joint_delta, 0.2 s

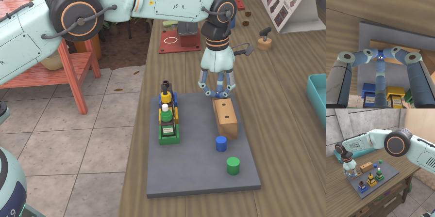R joints -42 58 46 -7 69 135, 489 452 861, 0 0 -100, -2 -100 0, 13, tips 0 -14 146, 11 7 146, -14 8 144. Torso joints 238. Camera 624 -333 1423, -30 74 -60, 95 28 -12

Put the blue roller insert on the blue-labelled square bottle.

R500500500500500500487t500506497i493494497m504497498
